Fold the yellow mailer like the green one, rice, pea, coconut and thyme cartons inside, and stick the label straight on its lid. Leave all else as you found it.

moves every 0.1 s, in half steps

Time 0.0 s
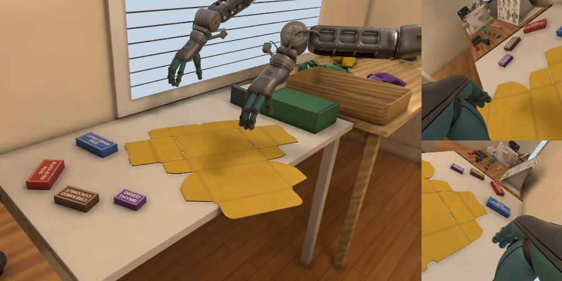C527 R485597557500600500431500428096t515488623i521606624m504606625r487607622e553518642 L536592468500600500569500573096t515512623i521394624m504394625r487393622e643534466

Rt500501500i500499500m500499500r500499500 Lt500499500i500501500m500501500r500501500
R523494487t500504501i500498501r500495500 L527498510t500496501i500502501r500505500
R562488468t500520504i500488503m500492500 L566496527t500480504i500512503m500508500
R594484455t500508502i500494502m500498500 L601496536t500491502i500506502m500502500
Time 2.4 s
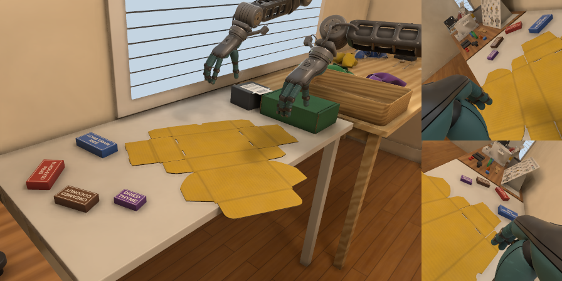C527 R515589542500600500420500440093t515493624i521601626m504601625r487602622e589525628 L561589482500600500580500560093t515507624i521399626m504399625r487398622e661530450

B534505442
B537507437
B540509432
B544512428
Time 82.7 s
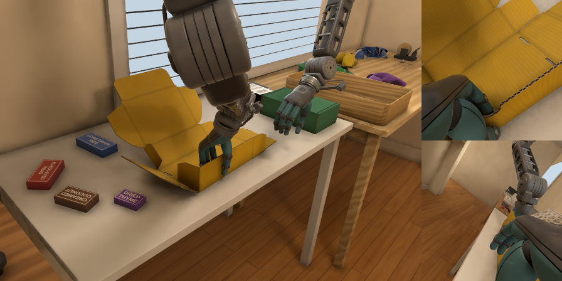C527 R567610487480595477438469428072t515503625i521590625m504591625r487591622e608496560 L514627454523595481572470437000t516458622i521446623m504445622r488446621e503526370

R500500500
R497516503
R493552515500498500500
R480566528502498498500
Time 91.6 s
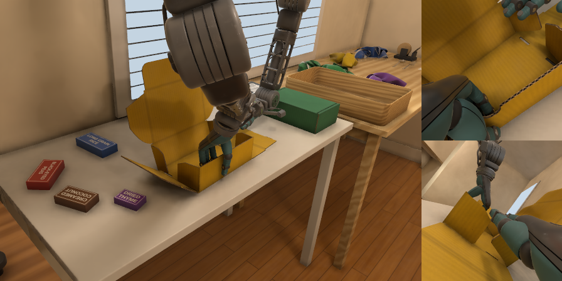C527 R527632507461580454449440438030t555604574i527644597m505655601r482647594e571522559 L514628454523595481572470438000t516459622i521446623m504445622r488446621e503526370

R531516470m499497504r501497504e504508489
R527516471m500499502
R520514472m500500499r500496506
R514514472r500495506
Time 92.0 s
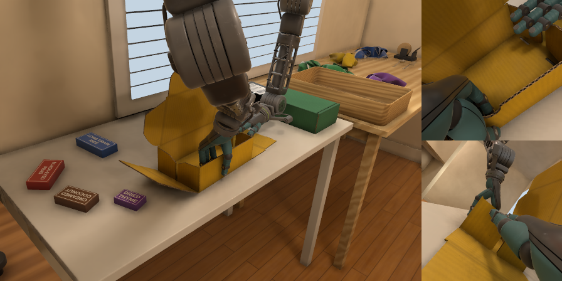C527 R532635502461580455449440438029t555604574i526644596m504652604r482649593e572524556 L514628454523595481572470438000t516459622i521446623m504445622r488446621e503526370

R509516475i500499501r500494508
R509516479i502499501m500499500r501492509
Rm500503496r502493509
Rm500504495r503492510
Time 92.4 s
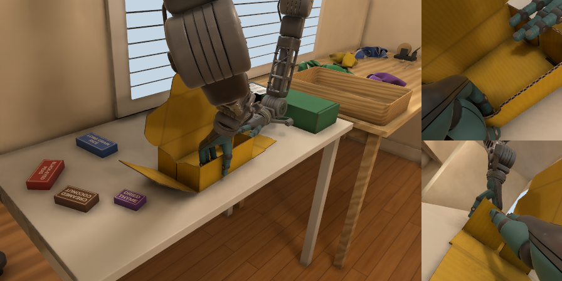C527 R532635499460579454449439440029t555604574i522646593m504650606r483649593e572526554 L514628454523595481572470438000t516459622i521446623m504445622r488446621e503526370

Rm500504494r502491511
Ri505497504m500500499 Lt503474487r500502499
Ri506496505r500490511 Lt501487495i500506498m500501500r500501500
Rm500499500r499491510 Lt500501500i500499500m500499500r500499500
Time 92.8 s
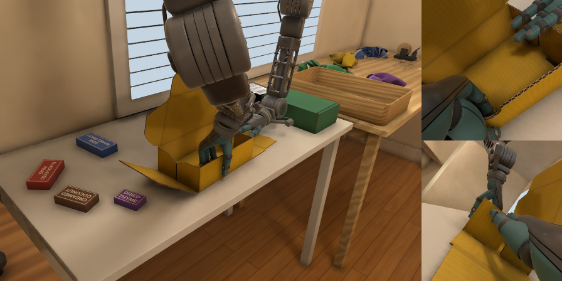C527 R532635499460579453449439440028t555604574i523646593m504649608r484647596e572526554 L514628454523595481572470438000t516460622i521447622m504445622r488446621e503526370

Ri507495506m500505494r498490510 Lt500502500i500497500m500497500r500497500
Ri507494506m500506492r498489510 Lt500503499i500495500m500495500r500495500
Ri508494507m500506492r497490510 Lt500503500
Ri508493507m500500499r497491509 Lt500502500i500497501m500498501
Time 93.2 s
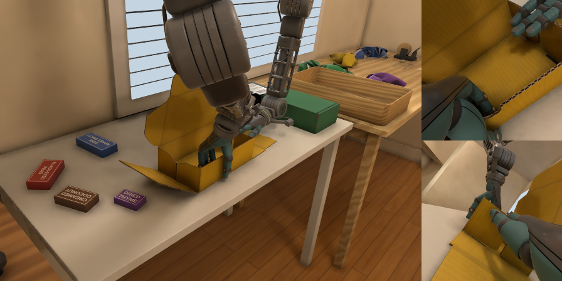C527 R532635499460579453449439440030t555604574i525646594m504652605r484644598e572526554 L514629453523595481572470438006t516464622i521444622m504442621r488442621e503526371

Ri508494506 L502500492t499515502i500484503m500486503r500486501
Ri507493507m500499500r497491509 L502490492t499518502i500479504m500483504
Ri507494507m500504494 L504462491503500505500t499514502i500476504m500480504
Ri506491509r497492509 L508426490508500510500t500502501r500498500
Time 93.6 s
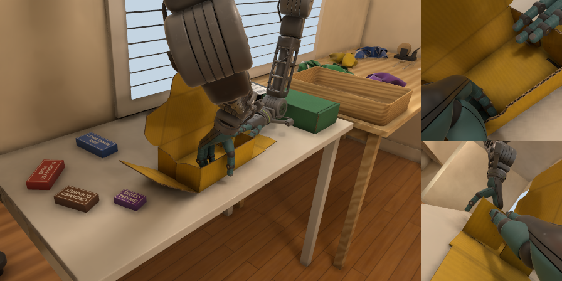C527 R532635499460579453449438440028t555604574i527646594m504649608r483644598e572526554 L514624452521596482573472437042t515480624i521422626m504424626r488428622e503524369

L515406487514502513500t500509500i500486499m500488500r500489500
Ri506493508 L509410488515506516500t500515500i500490499m500489499r500486500
Ri506495506r497491509 L496432491519514514500i500495500m500492500r500486500
L483460494522522513500m500497500r500492500
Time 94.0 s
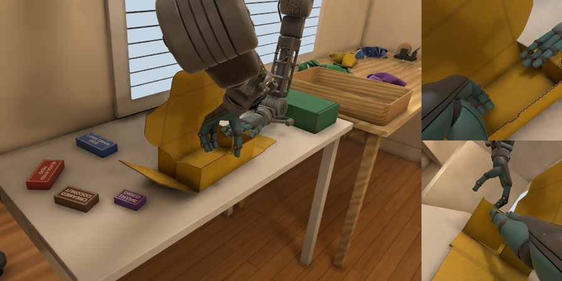C527 R532635499460579453449438440029t555604574i527645594m504650606r483645598e572526554 L514607451510599493570488430067t515493625i521411625m504412625r488414622e502516358

Ri506493508 L477478495522528511500r500496500
Ri506492509r496491508 L474482496523530509500
Rr496492508 L472482496523528509500
Ri505490511m500499500 L473482494523528509500
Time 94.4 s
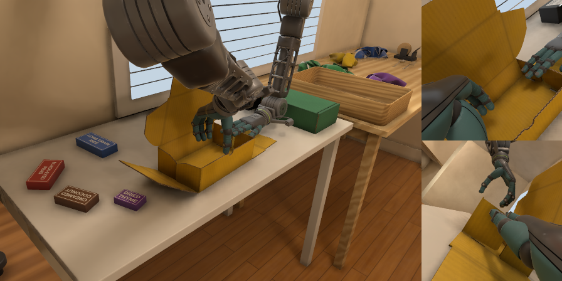C527 R532635499460579453449438440029t555604574i527646594m504650606r483644598e572526554 L508603451503600508554505416068t515495624i521412626m504412625r488412622e490514352

Rm500503496 L474482496523528509500
Ri505489512r496493507 L472484496523528509500
L472484496523528509500
L472484496523528509500
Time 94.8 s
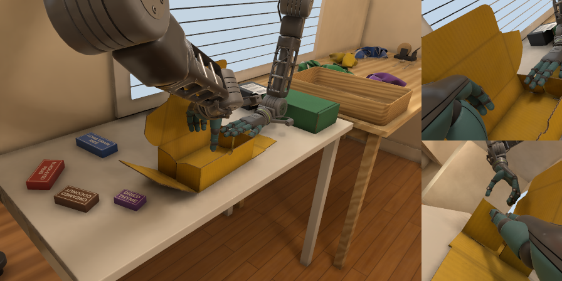C527 R532635499460578453449438440028t555604574i526645595m504650607r483644598e572526554 L502599451499597524535523409068t515495624i521412626m504412625r488412622e477510348

L472484496522528511500
L472484496522530511500
Ri506488511r496494506 L470484496523530509500
Ri507488511 L470484496523528509500
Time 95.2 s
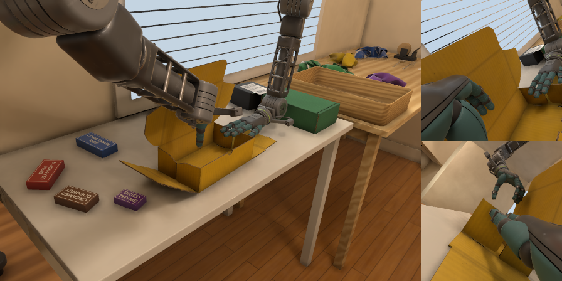C527 R532635499460578453449438440027t555604574i526643597m504650607r483644598e572526554 L496596452499592540512540409068t515495624i521412626m504412625r488412622e463507347

L470484498521526509500
Ri507489510r496494506 L466484505517522506500
L457484521511516504500
Ri507489510 L447484538
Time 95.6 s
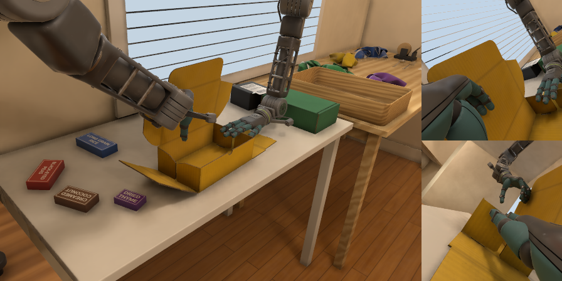C527 R532635499460578453449438440027t555604574i526642598m504650606r482645597e572526554 L488592455501587549497549413068t515495624i521412626m504412625r488412622e451505349

Rr496494506 L443486547502502500500
L445492545
Ri507490510 L480498516
Ri507491509r499493508 L533502472
